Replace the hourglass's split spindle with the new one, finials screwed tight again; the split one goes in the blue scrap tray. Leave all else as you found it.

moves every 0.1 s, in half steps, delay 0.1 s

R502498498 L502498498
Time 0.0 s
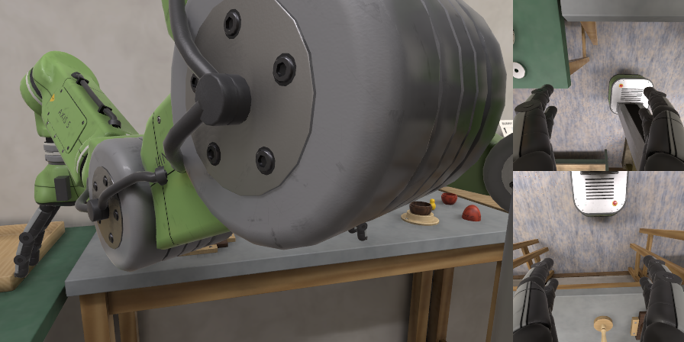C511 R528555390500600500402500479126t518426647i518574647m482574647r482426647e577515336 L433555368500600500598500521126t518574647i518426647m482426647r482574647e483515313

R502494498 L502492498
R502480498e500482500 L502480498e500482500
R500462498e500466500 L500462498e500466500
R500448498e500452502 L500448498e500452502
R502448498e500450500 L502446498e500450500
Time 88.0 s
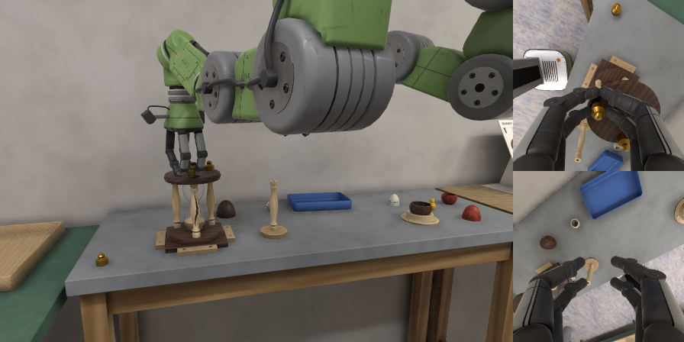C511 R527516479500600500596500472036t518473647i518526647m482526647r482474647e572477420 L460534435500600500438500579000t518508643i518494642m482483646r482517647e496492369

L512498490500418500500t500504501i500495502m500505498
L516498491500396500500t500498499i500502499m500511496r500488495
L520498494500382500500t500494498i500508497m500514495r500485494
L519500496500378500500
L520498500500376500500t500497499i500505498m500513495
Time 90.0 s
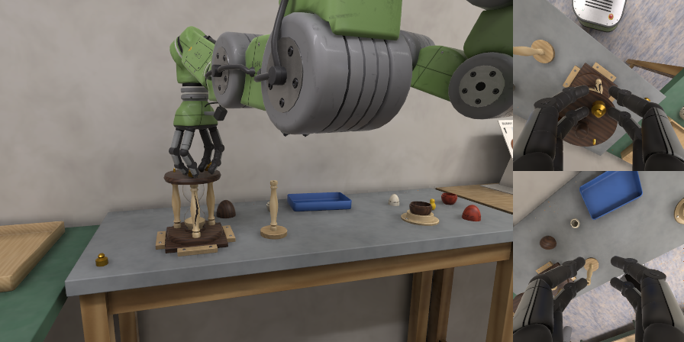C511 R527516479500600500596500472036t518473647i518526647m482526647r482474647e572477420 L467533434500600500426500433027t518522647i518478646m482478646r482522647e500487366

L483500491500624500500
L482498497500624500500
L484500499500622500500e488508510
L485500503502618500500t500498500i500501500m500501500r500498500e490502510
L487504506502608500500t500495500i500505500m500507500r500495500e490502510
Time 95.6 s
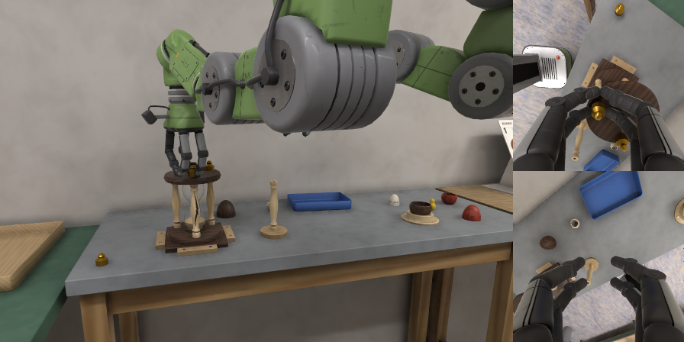C511 R527516479500600500596500472036t518473647i518526647m482526647r482474647e572477420 L461534434500600500433500574000t518509643i518495642m482483646r482518646e496493369

L516498491500398500500
L518498491500384500500
L519498496500378500500
L520498500498376500500
L520498504500376498500e506484503
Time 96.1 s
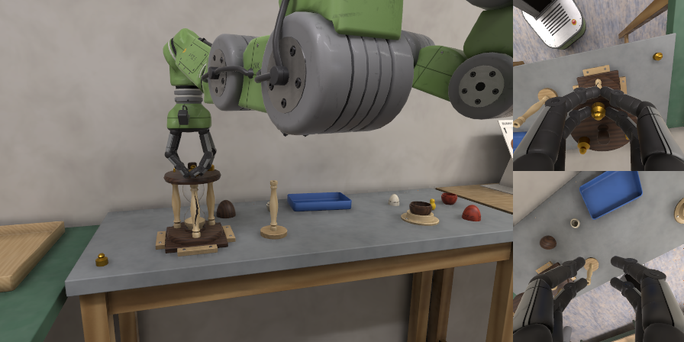C511 R527516479500600500596500472036t518473647i518526647m482526647r482474647e572477420 L464534433500600500401500487000t518509643i518495642m482483646r482517646e499488365

L517498507500378498500e503494507
L515498509500380500500e502498511
L512498510500390500500e500494512
L508498512500404500500e498498512
L505498507500434500500t500501500i500499500m500511495r500489495e498500510
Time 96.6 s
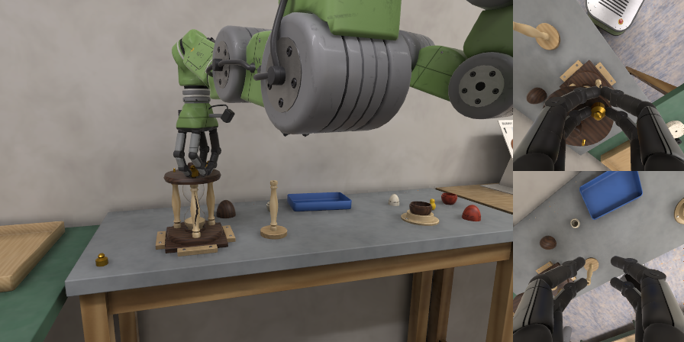C511 R527516479500600500596500472036t518473647i518526647m482526647r482474647e572477420 L468534436500600500461500408000t518509643i518495642m482483646r482517646e500485366

L504498501500470500500t500506502i500492503m500504498r500496498
L502496498t500511503i500485504m500497500r500503500
L500494498t500511503i500485504m500496501r500504501
L499492494502522500500m500495500r500504500
L498492489502550500500m500497500r500503500
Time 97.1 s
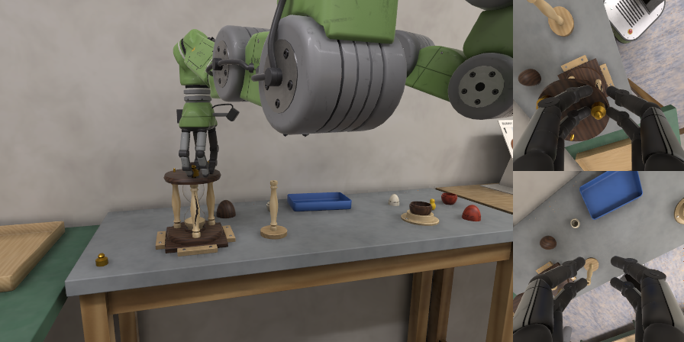C511 R527516479500600500596500472036t518473647i518526647m482526647r482474647e572477420 L468534437500600500480500402022t518520646i518482646m482480647r482520647e500485367

L497496485500580500500r500501500
L493498484500602500500t500501500i500499500
L488500486500616500500
L484500487500622500500
L483498491500624500500
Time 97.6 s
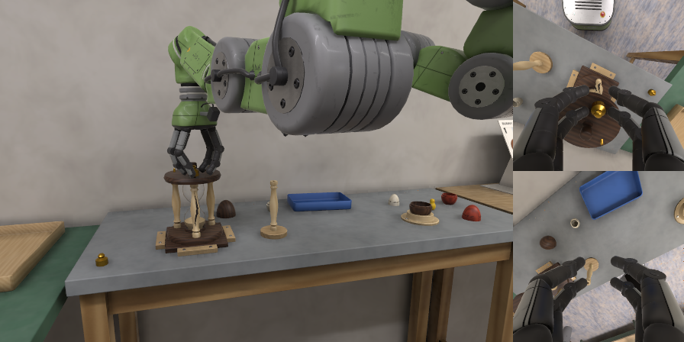C511 R527516479500600500596500472036t518473647i518526647m482526647r482474647e572477420 L466533434500600501414501449027t518522647i518479647m482478646r482522647e499489366

L483498495500624500500
L484500499500622502500e488508510
L483502503500620502500t500499500i500501500m500501500r500499500e490500510
L487504504500610500500t500495500i500505500m500505500r500495500e490500512
L489504506500596500500e490502510
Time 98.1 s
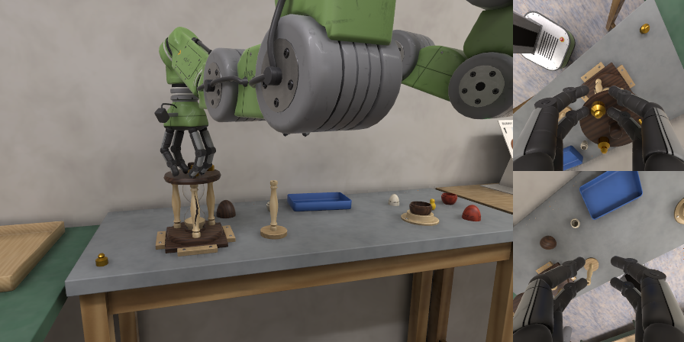C511 R527516479500600500596500472036t518473647i518526647m482526647r482474647e572477420 L462534434500600500415500552027t518521647i518479647m482478646r482522647e497492368

L495502505502564500500t500495500i500505500m500505500r500495500
L498500502502528500500t500495500i500505500m500505500r500499500
L501500496t500498499i500503499m500503499r500497499
Lt500496498i500507497m500508497r500492497
L503500494500480502500t500494497i500510495m500513495r500486495
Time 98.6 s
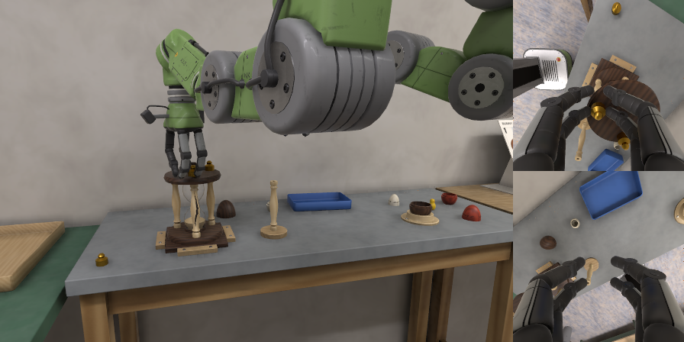C511 R527516479500600500596500472036t518473647i518526647m482526647r482474647e572477420 L460534435501600500440500580012t518514646i518486646m482482647r482518647e496492369

L505500493500454502500t500493497i500511495m500513494r500485494
L512498492500422500500i500507497m500513495
L516498491500398500500t500498499i500503499
L518498491500384500500t500499500i500501500m500512496r500487495
L520498494500378500500t500505502i500493503m500504499r500496499
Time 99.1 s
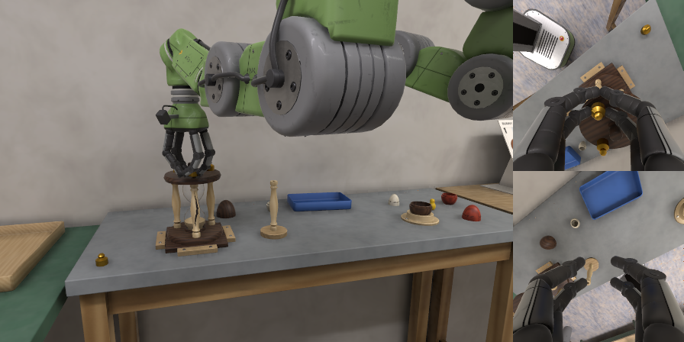C511 R527516479500600500596500472036t518473647i518526647m482526647r482474647e572477420 L462534433500600500405500531000t518509643i518495642m482483646r482517646e497490367

L520498500500376498500t500503501i500496502m500507498r500493498e507482497
L520498504500376498500t500499499i500502499m500512495r500487495e506488501
L517498507500378500500t500496498i500506498m500514495r500486495e503494507
L515498509500380500500e502494509
L510498510500390500500r500486495e500498512
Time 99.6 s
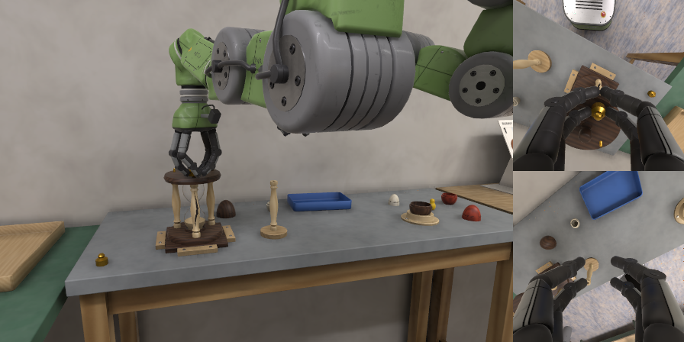C511 R527516479500600500596500472036t518473647i518526647m482526647r482474647e572477420 L467534434500600500429500430000t518509643i518495642m482483646r482517646e500486365

L508496512500402500500e498496512
L506498509500422500500t500503502i500496502m500507498r500492498
L503498507502442500500t500505502i500492503m500504499r500496499
L502494502502464500500i500493502r500495499e497498506
L502492498t500499499i500501499m500510496r500489496
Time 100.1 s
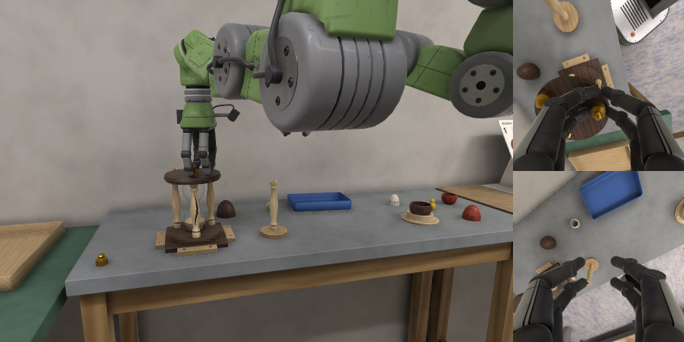C511 R527516479500600500596500472036t518473647i518526647m482526647r482474647e572477420 L468534437500600500493500400005t518512645i518491645m482482646r482518647e500484367

L502488498t500494498i500508497m500514495r500485495
L500484498i500508497
L500484498t500497499i500505498r500486494
L500488498
L501492496t500503501i500496501m500507498r500493497
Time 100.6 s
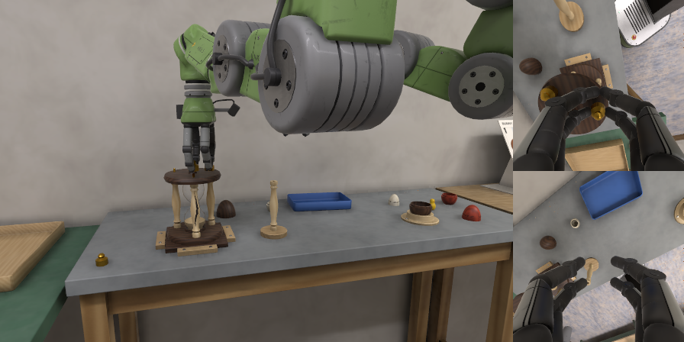C511 R527516479500600500596500472036t518473647i518526647m482526647r482474647e572477420 L468531437500600500496500400000t518508644i518495643m482483646r482517646e500483368

Lt500505502i500493503m500504499r500496499
Lt500503501i500496501m500507498r500493498
Lt500497499i500503498m500513495r500487495
Lt500495498i500507497m500514495r500486495
hold
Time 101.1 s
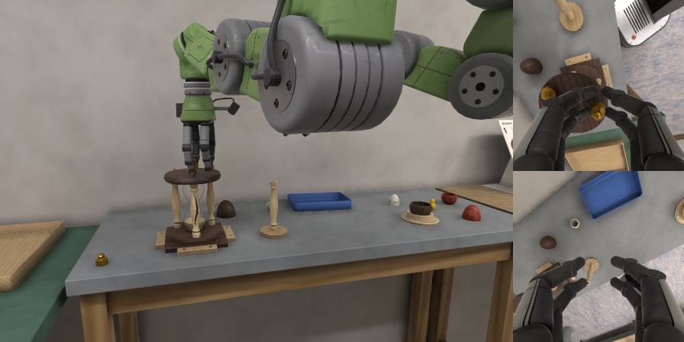C511 R527516479500600500596500472036t518473647i518526647m482526647r482474647e572477420 L468531437500600500496500400002t518510644i518492643m482483646r482517646e500483368

Li500503499
hold
Lt500503501i500496502m500507498r500493498
Lt500505502i500493503m500504499r500496499
Li500494502m500505498r500495498
Lt500499499i500501499m500511496r500489496
Lt500495498i500507497m500514495r500486495
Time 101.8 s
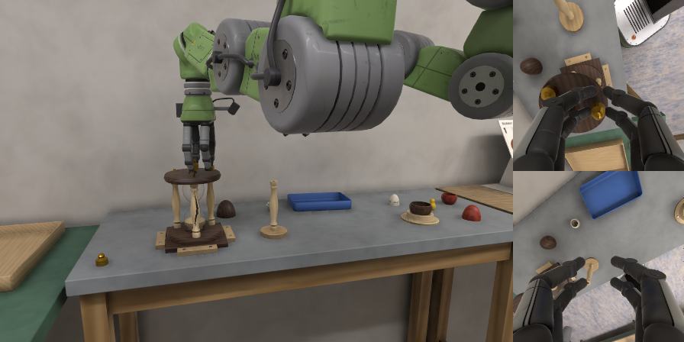C511 R527516479500600500596500472036t518473647i518526647m482526647r482474647e572477420 L468531437500600500496500400007t518513645i518489645m482482646r482517647e500483368

Lr500486495
hold
Li500502499
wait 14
L498484498
L494472497500504500500
L482474497500514500500
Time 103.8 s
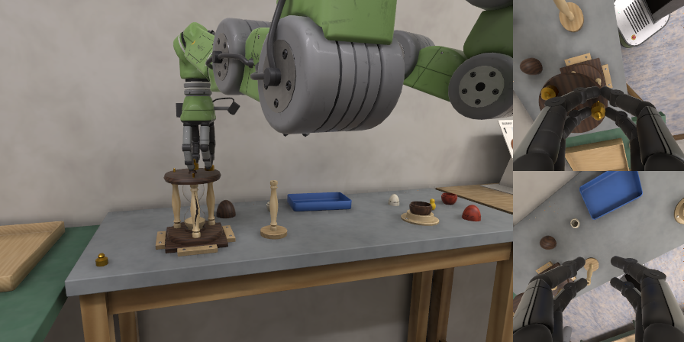C511 R527516479500600500596500472036t518473647i518526647m482526647r482474647e572477420 L468530437500600500496500400000t518509644i518495642m482483646r482517646e500482368

L469484494500526500500
Re497498504 L449492490500538500500e471508513
L434496485500548500500e463512513
Re497500504 L424498483500554500500e459512513
L420498481500558500500
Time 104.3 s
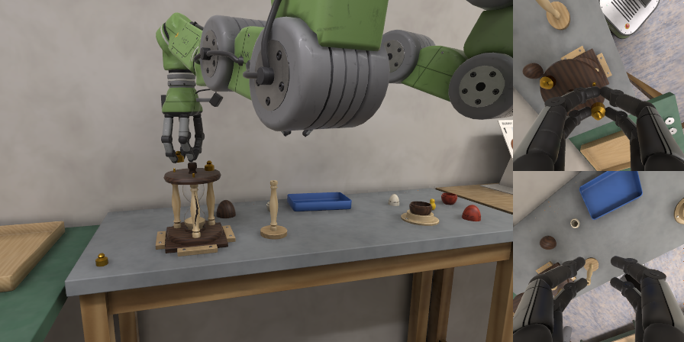C511 R527516479500600500596500472036t518473647i518526647m482526647r482474647e572477420 L458526436500600500470500405000t518509644i518495642m482483646r482517646e494482370

L419498476502558500500
L419502474502558502500
L422510473502562502500
L428520474500566502500
L441538479500566502500
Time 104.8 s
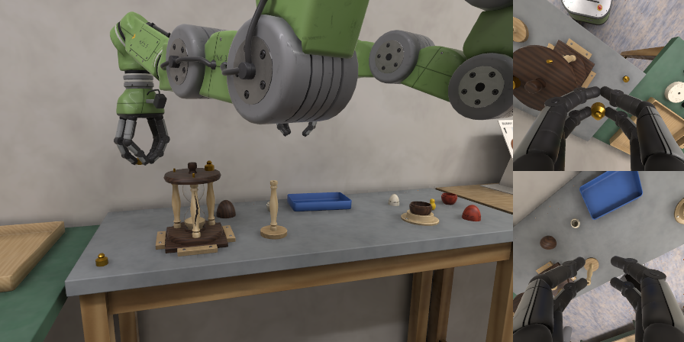C511 R527516479500600500596500472036t518473647i518526647m482526647r482474647e572477420 L437527431501600500426501433000t518509644i518495642m482483646r482517646e483484372

L454556483502566502500
L472572488502564502500
L485578493502560502500
L494582497502558502500
L496584497502558502500
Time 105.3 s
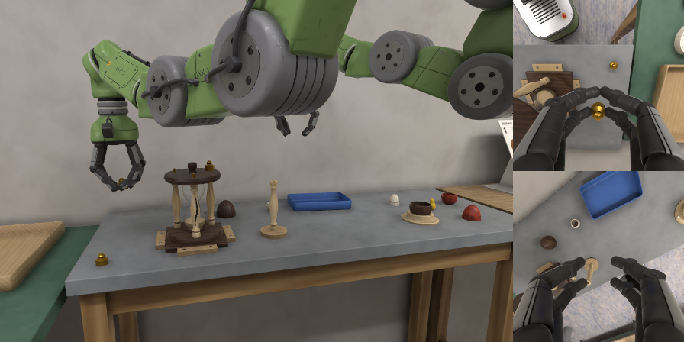C511 R527516479500600500596500472036t518473647i518526647m482526647r482474647e572477420 L425542427501600500401501484000t518509644i518495642m482483646r482517646e477495372

L496586499502558502500
L494584501502556502500
L496576501502550502500
L498570502502540502500
L500562500502526502500
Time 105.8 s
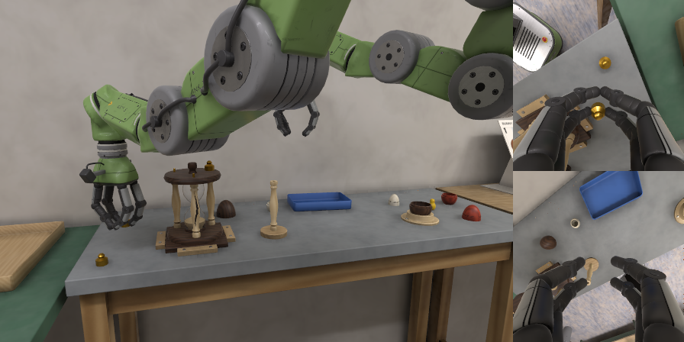C511 R527516479500600500596500472036t518473647i518526647m482526647r482474647e572477420 L423564427501600500406501533000t518509644i518495642m482483646r482517646e476504371

L502554498502514502500
L504542499
L504532501m500513495
L502518498t500503501i500496501m500508497r500492497
L502504498t500511502i500487503m500499499r500501499
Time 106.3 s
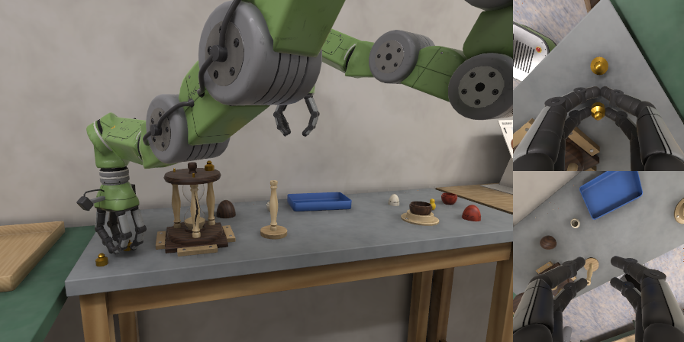C511 R527516479500600500596500472036t518473647i518526647m482526647r482474647e572477420 L423577428500600500411500545000t518509644i518495642m482483646r482517646e476506372

L502500498500500500500t500515503i500481504m500493500r500508500
Lt500513502m500492500r500509500
L502498498i500490502m500492501r500509501
Lt500505501m500496501
Li500497501
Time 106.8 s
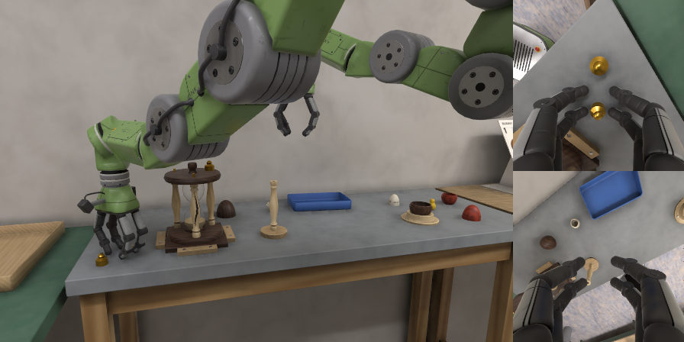C511 R527516479500600500596500472036t518473647i518526647m482526647r482474647e572477420 L423578428500600500411500545030t518523646i518477646m482476646r482524646e476506372

Lt500501500
L502498498i500497500
L502484498
L502464498r500500501
L503440496500508500500i500500501r500499500
L505422495500518500500i500501500r500498500
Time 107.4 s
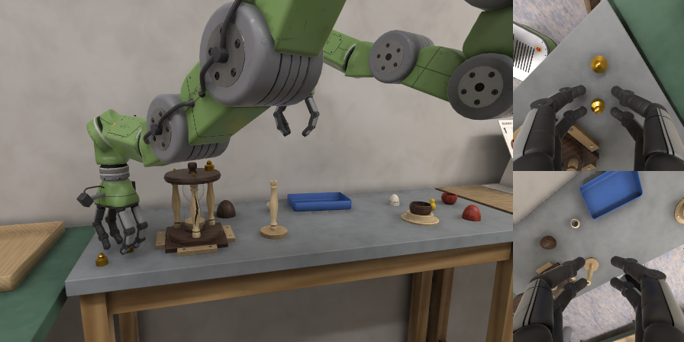C511 R527516479500600500596500472036t518473647i518526647m482526647r482474647e572477420 L423573428500600500411500546036t518526647i518474646m482474647r482527647e476506371

L505408495500532500500m500501500
L507402495500542500500
L507400495498548500500e493474507
L507400493498550498500e490472510
L509400496498552498500
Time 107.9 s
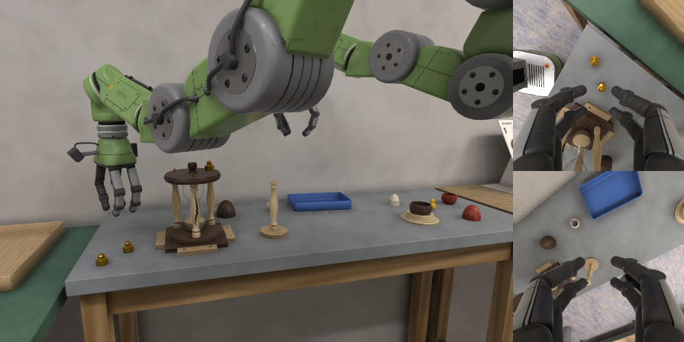C511 R527516479500600500596500472036t518473647i518526647m482526647r482474647e572477420 L424550427499600501431499572035t518526647i518475647m482475647r482525647e477502371

L513402498498552500500
L524414511498554500500
L540428526498554498500
L557448543498550498500
L569470554500546500500
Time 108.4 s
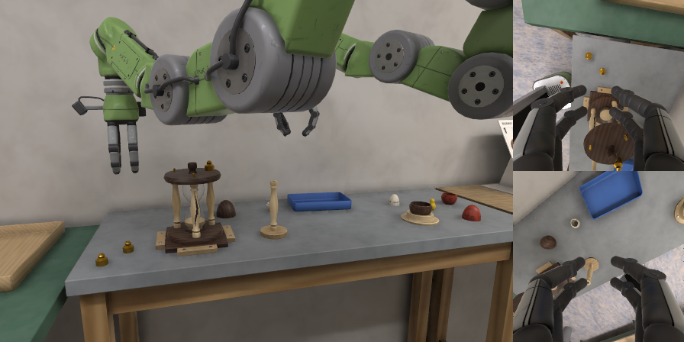C511 R527516479500600500596500472036t518473647i518526647m482526647r482474647e572477420 L430528430500600500471500596035t518526647i518475647m482475647r482525647e477493374

L579488558500542500500
L583494558500538500500
L585498555500536498500
L586498551500538498500
L589498547500538500500
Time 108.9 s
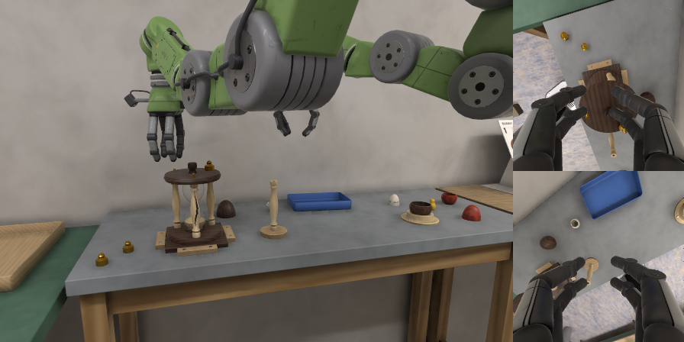C511 R527516479500600500596500472036t518473647i518526647m482526647r482474647e572477420 L451526445500600500506500600035t518526647i518475647m482475647r482525647e486490381

L589496544502536500500
L583498536502532498500
L570498528500528498500
L554498518500522500500
L535500511500514500500
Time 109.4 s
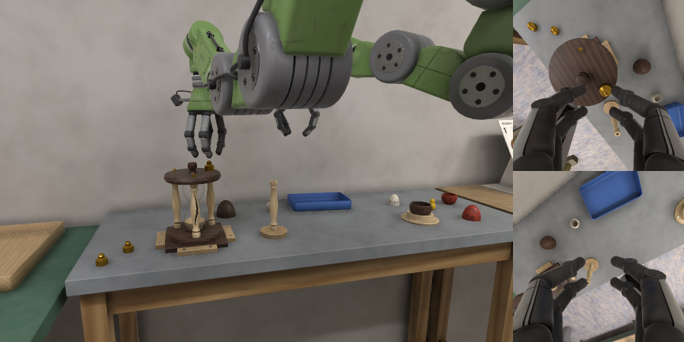C511 R527516479500600500596500472036t518473647i518526647m482526647r482474647e572477420 L471526455500600500535500594035t518526647i518475647m482475647r482525647e495490387

L516500503
L506498499
hold
hold
hold
L501508496t500499499i500502499m500503499r500497499
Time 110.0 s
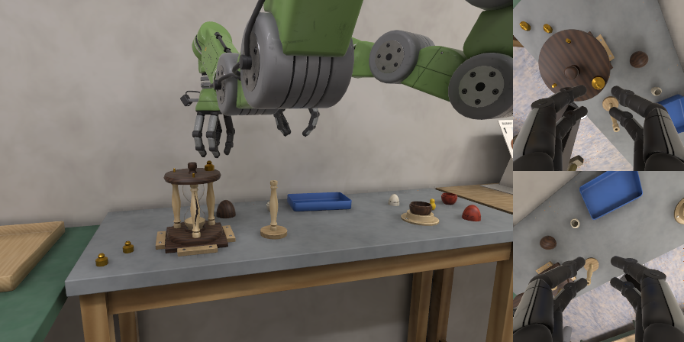C511 R527516479500600500596500472036t518473647i518526647m482526647r482474647e572477420 L474526457500600500539500592035t518526647i518475647m482475647r482525647e498490388

L501518496t500495499i500507498m500508498r500492498
L499530496t500499500i500501500m500502500r500498500
L498534498t500496500i500505499m500505499r500495499
L501532496t500501501i500498501m500497501r500503501
L501522496t500499501i500501501m500501501r500499501
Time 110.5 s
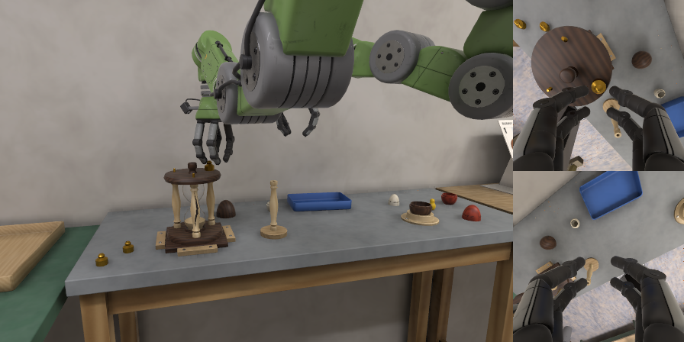C511 R527516479500600500596500472036t518473647i518526647m482526647r482474647e572477420 L474532457500600500539500592029t518523646i518478646m482480646r482521646e498494387

L501510496t500494501i500505501m500503501r500497501
Lt500490500i500509500
Lt500494500i500505500m500505500r500495500
Lt500499499i500499500m500505500r500494500
Lt500496498i500504499m500503499r500497499
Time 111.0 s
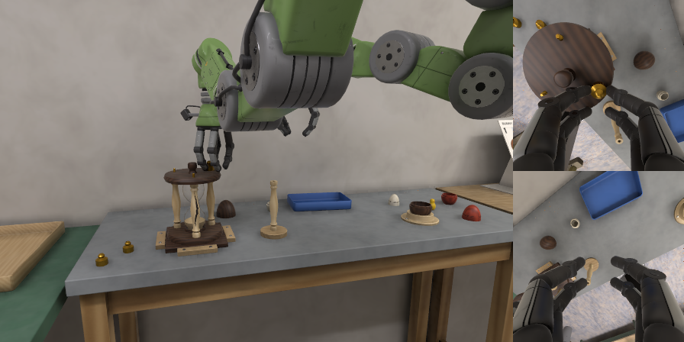C511 R527516479500600500596500472036t518473647i518526647m482526647r482474647e572477420 L474535457500600500539500592019t518517648i518482647m482483647r482518647e498497387

Lt500492497i500510497m500507497r500493497
Lt500488496i500515494m500511495r500490495
Lt500488496i500516494m500511495r500489495
Lr500493497
Lm500504499
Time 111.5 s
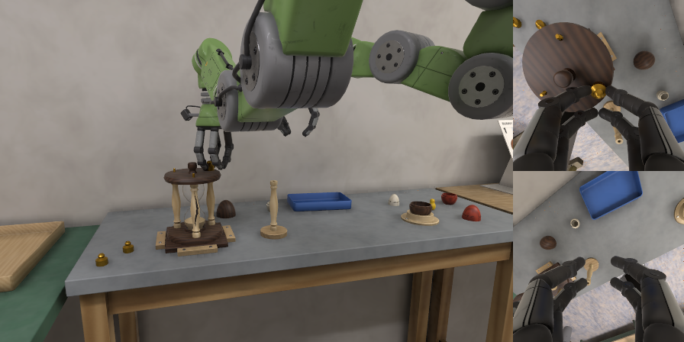C511 R527516479500600500596500472036t518473647i518526647m482526647r482474647e572477420 L474535457500600500539500592018t518516647i518483647m482494643r482507643e498497387

Lm500503499
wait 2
L502498500500472500500
L501498504500440500500
L500496508500410500500
L498496512500392500500
L495498513500382500500
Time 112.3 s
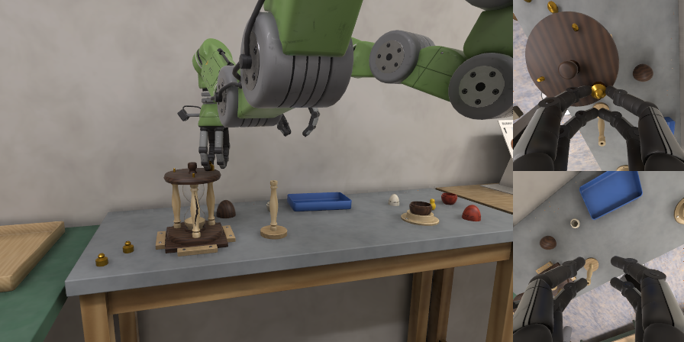C511 R527516479500600500596500472036t518473647i518526647m482526647r482474647e572477420 L474535458500600500503500600017t518517647i518483646m482494643r482507643e498494388

L491498513502378500500
L486498510502376500500
L484496507500376500500
L483498503500378500500e490478508
L482498499500382500500e490486508
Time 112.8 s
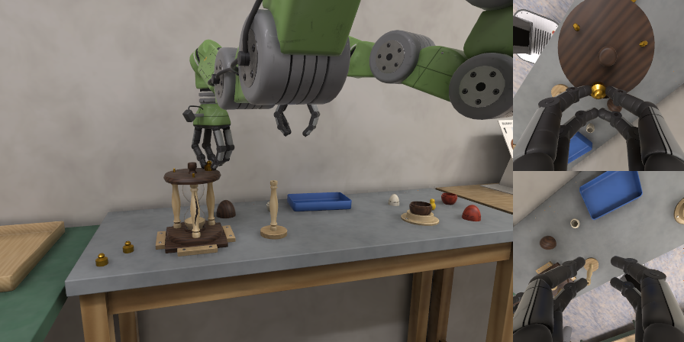C511 R527516479500600500596500472036t518473647i518526647m482526647r482474647e572477420 L472535462501600500413500549017t518516647i518483647m482494643r482507643e496487390

Re497502504 L483496495500394500500e491484502
L485498493500412500500t500492497i500512496r500497499
L491498492500446500500t500497499i500504499m500501500r500499500
Lt500501500i500500499m500499500r500501500
L501496496t500502500i500499500m500498500r500501500
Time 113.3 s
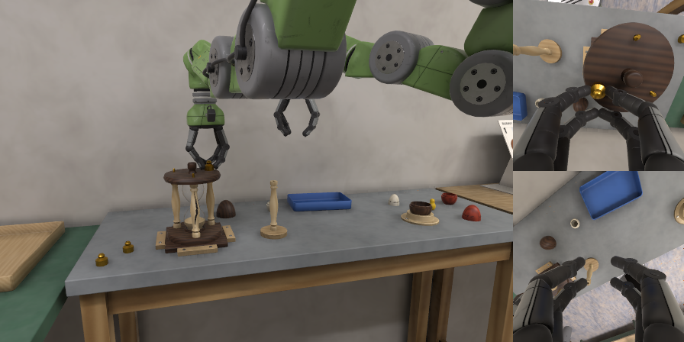C511 R527516479500600500596500472036t518473647i518526647m482526647r482474647e572477420 L468535462500600500405501469018t518516647i518482647m482494643r482507643e495483390

L503494496500506500500t500503500i500499500m500498500r500502500
L507492497500530500500t500503500i500499500m500497500r500503500
L513492498500558500500t500505500i500496500m500492501r500507501
L516494499500588500500t500503499i500496499m500490502r500509502
L519496497500608500500i500498500m500490503r500509503
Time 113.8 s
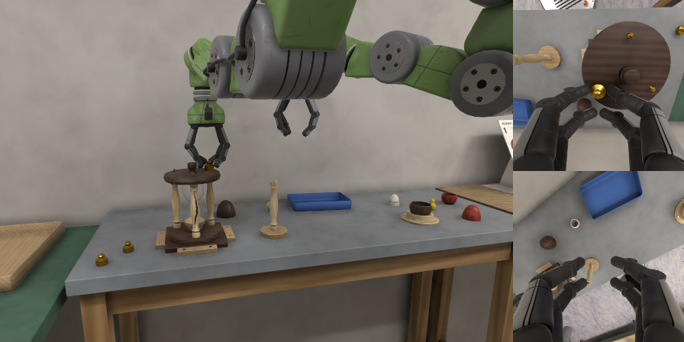C511 R527516479500600500596500472036t518473647i518526647m482526647r482474647e572477420 L469534462500600500401500487025t518520647i518479647m482490643r482511643e495484390

L518498491502620500500i500501499m500493502r500507502
L517500487502622500500i500502500m500495501r500505501
L515498485500624500500m500497501r500503501
L512498482500624500500e505528495
Re497502504 L508500479500620500500e501532494
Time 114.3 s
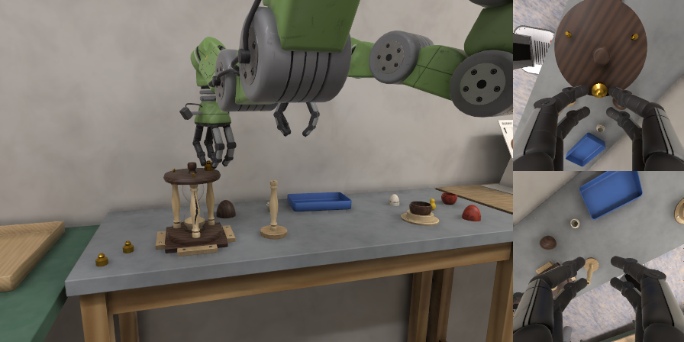C511 R527516479500600500596500472036t518473647i518526647m482526647r482474647e572477420 L473533461500600500439500579028t518522646i518478647m482479646r482521646e497489389

L504504478500616500500t500498500i500503500m500502500r500498500
L499502482500606500500t500493501i500505500m500505500r500495500
L497506483500588500500t500491501i500505500m500505500
L498504489500554500500t500501500i500505500m500505500r500495500
L501504492i500502500m500505500r500495500
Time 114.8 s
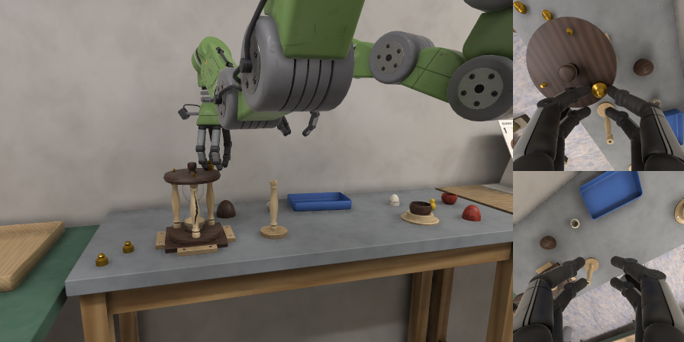C511 R527516479500600500596500472036t518473647i518526647m482526647r482474647e572477420 L474534457500600501531499595021t518519648i518482647m482482647r482518647e498496387

Lt500494498i500504499m500503499r500497499
L503500496500494500500t500488497i500508497m500507497r500493497
L502498502500470500500t500487497i500510496m500508496r500492496
L501498506500440500500t500490497i500508497m500505498r500495498
L500498508500410500500t500490497i500510496m500503499r500497499
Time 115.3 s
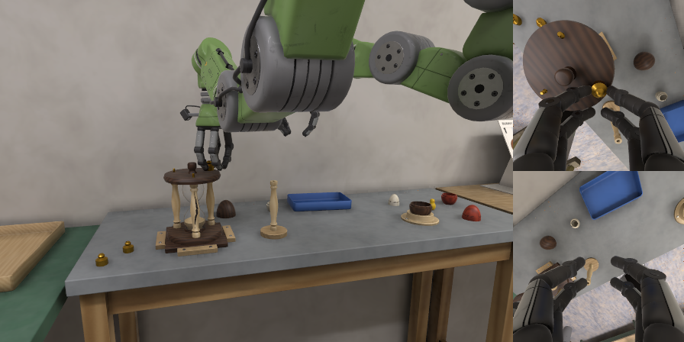C511 R527516479500600500596500472036t518473647i518526647m482526647r482474647e572477420 L474535457500600500533500595019t518518647i518483647m482490644r482510644e498496387

L500498510500392500500t501490496i500512495m500503499r500498499
L496498511500380500500t501488496i500513495m500504499r500497499
L491498513500374500500t501487495i500514494m500505498r500496498
L486498510500374500500e491474513
L484498507500374500500i500514495e490478512
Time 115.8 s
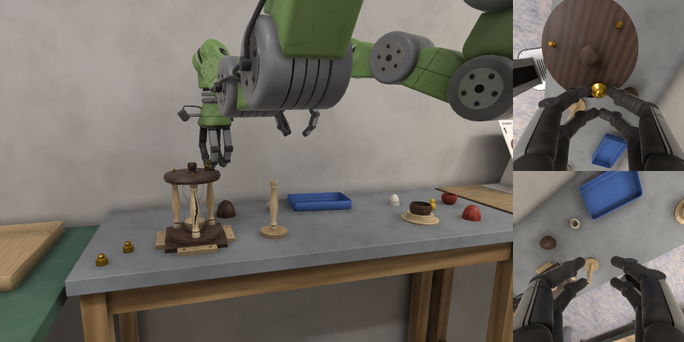C511 R527516479500600500596500472036t518473647i518526647m482526647r482474647e572477420 L474535461500600500444500583018t518517647i518483646m482494643r482507643e498490389

L483498503500376500500t500488496
L482498501500380500500
L482498497500392500500
L487498493500408500500t500491497i500512496m500502499r500497499
L493498495500444500500t500497499i500504499m500501500r500499500
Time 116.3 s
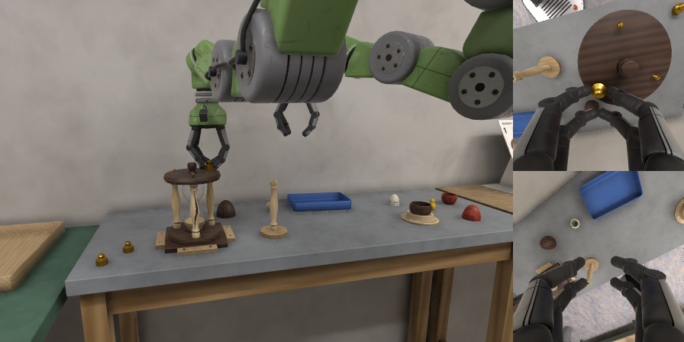C511 R527516479500600500596500472036t518473647i518526647m482526647r482474647e572477420 L469535462500600500400500492018t518516647i518482647m482494643r482507643e495484390

L497498495500478500500t500501500i500500499m500499500r500501500
L501496496t500502500i500499500m500499500r500501500
L503494496500504500500t500502500i500499500m500498500r500502500
L507492497502530500500t500503500i500498500m500497500r500503500
L509492498502560500500t500504500i500496500m500492501r500507501
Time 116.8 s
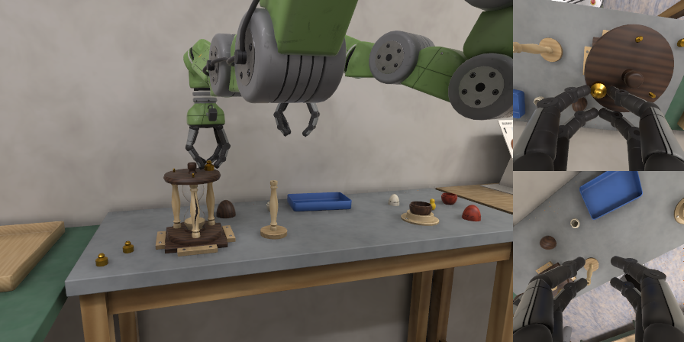C511 R527516479500600500596500472036t518473647i518526647m482526647r482474647e572477420 L468534462500600500405500468022t518519647i518480647m482492643r482508643e495483390

L513494496500588500500m500490502r500509502
L517496497500608500500t501501500i500499500m500490503r500509503
L518498493500618500500t501500499m500493502r500507502
Re497498504 L519500487500622500500m500495502r500505502e506532499
L515498485500624500500m500497501r500503501
